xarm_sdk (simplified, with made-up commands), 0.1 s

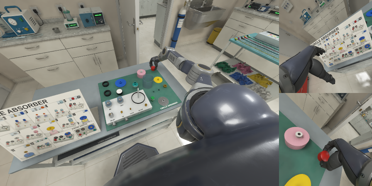R 642 -507 61, 0 0 -100, 100 2 0, 36, tips 15 22 124, 23 72 125, 6 73 125, -10 40 59, -21 40 53. L 320 369 309, 0 0 -100, -100 0 0, 96, tips 15 12 123, 21 -106 124, 4 -106 125, -13 -107 122, -28 -104 102. Base. Head -30 54. Camera 97 -37 630, 51 -30 -81, -50 -86 0
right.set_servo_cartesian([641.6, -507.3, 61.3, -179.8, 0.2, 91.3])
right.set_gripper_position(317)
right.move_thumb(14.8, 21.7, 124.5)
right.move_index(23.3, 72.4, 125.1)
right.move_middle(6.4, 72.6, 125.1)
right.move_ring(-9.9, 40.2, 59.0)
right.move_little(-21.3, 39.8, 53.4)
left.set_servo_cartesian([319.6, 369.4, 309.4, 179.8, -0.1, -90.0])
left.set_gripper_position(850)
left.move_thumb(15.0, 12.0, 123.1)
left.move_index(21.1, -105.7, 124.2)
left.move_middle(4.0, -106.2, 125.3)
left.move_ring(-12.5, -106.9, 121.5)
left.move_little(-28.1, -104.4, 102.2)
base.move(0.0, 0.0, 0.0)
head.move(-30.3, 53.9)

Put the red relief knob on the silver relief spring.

right.set_servo_cartesian([628.8, -483.5, 96.4, -179.7, 0.2, 99.8])
right.set_gripper_position(183)
right.move_thumb(15.2, 30.8, 123.1)
right.move_index(22.7, 68.1, 124.4)
right.move_middle(6.2, 68.6, 124.0)
right.move_ring(-9.9, 41.0, 57.4)
right.move_little(-21.2, 40.4, 52.4)
left.set_servo_cartesian([319.3, 369.5, 309.4, 179.9, -0.1, -90.0])
base.move(-0.1, -0.1, 0.0)
